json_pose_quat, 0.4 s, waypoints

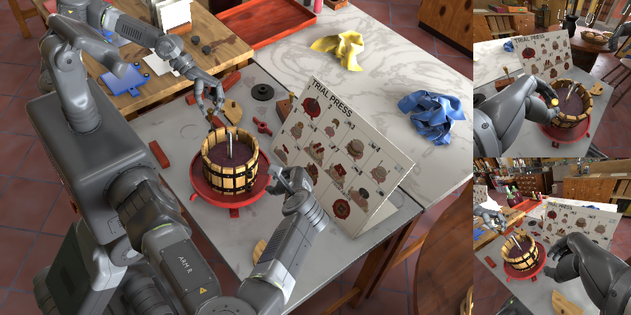R 318 -253 301, -17 65 -74, 97 25 0, 20, tips 15 29 125, 21 64 126, 4 64 125, -12 65 121, -27 67 109. L 359 100 237, -35 -58 -73, -87 50 1, 11, tips 15 -33 124, 24 -60 125, 6 -59 125, -10 -43 56, -22 -42 51. Base. Camera -122 -719 1185, 36 51 -78, 81 -58 0
{"right": {"position": [0.318, -0.253, 0.301], "rotation": [0.284, -0.570, -0.739, -0.219], "gripper": 0.020, "thumb": [0.015, 0.029, 0.125], "index": [0.021, 0.064, 0.126], "middle": [0.004, 0.064, 0.125], "ring": [-0.012, 0.065, 0.121], "little": [-0.027, 0.067, 0.109]}, "left": {"position": [0.359, 0.100, 0.237], "rotation": [0.318, 0.469, -0.804, 0.177], "gripper": 0.011, "thumb": [0.015, -0.033, 0.124], "index": [0.024, -0.060, 0.125], "middle": [0.006, -0.059, 0.125], "ring": [-0.010, -0.043, 0.056], "little": [-0.022, -0.042, 0.051]}, "base": [0.000, 0.000, 0.000]}

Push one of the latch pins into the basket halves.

{"right": {"rotation": [0.284, -0.570, -0.739, -0.218]}, "left": {"position": [0.360, 0.099, 0.210], "rotation": [0.318, 0.469, -0.805, 0.178], "gripper": 0.000, "thumb": [0.016, -0.045, 0.121], "index": [0.023, -0.054, 0.123], "middle": [0.006, -0.054, 0.123]}}
